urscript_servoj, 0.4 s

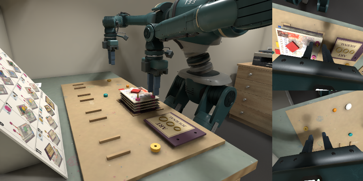R joints 95 66 -100 125 -92 85 -121, 367 -258 943, 1 0 -100, 0 100 0, 30. L joints 86 43 -101 127 -101 81 -96, 336 136 889, 0 0 -100, 1 100 0, 30. Torso joints 395. Base. Camera 664 649 1097, -42 -85 -32, -90 45 -1
servoj([1.6664, 1.1452, -1.7487, 2.1811, -1.5973, 1.4750, -2.1076]) # right
rq_move(185) # right
servoj([1.5024, 0.7557, -1.7693, 2.2100, -1.7604, 1.4080, -1.6718]) # left
rq_move(185) # left
set_torso([0.395])
set_base([0.000, 0.000, 0.0000])

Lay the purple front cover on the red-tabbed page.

servoj([1.6677, 1.1444, -1.7480, 2.1809, -1.5960, 1.4764, -2.1071]) # right
servoj([1.5882, 0.9501, -1.7504, 2.2399, -1.6698, 1.4358, -1.8387]) # left
rq_move(92) # left
